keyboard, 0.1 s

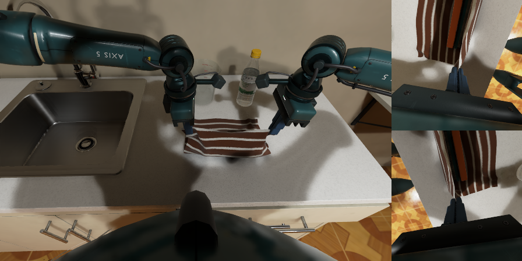R 212 370 339, -11 99 4, 0 -4 100, 2. L -18 373 342, 10 99 4, -1 4 -100, 2. Base. Head 0 48. Camera 1402, 0 74 67, 100 0 0

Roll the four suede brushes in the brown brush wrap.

-
